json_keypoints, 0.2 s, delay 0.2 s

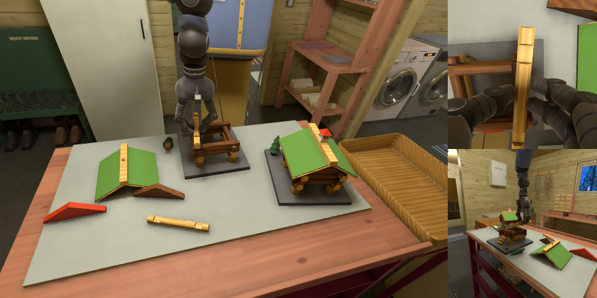R 687 -91 180, 0 -1 -100, 16 -99 1, 13, tips 0 -19 176, 15 17 178, -15 16 178. Base. Camera 1296 -7 617, -76 1 -65, -2 100 5
{"arm": {"points": [686.9, -90.2, 300.1, 684.3, -74.7, 180.0, 689.6, -107.6, 180.2], "thumb": [0.0, -19.1, 176.3], "index": [15.2, 16.9, 177.8], "middle": [-15.2, 16.5, 178.2]}, "base": [0.0, 0.0, 0.000]}

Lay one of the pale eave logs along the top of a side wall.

{"arm": {"points": [659.6, -93.5, 283.5, 656.3, -84.9, 163.5, 661.9, -104.1, 163.6], "thumb": [0.0, -10.2, 173.4], "index": [15.2, 10.1, 176.0], "middle": [-15.2, 8.5, 175.3]}}
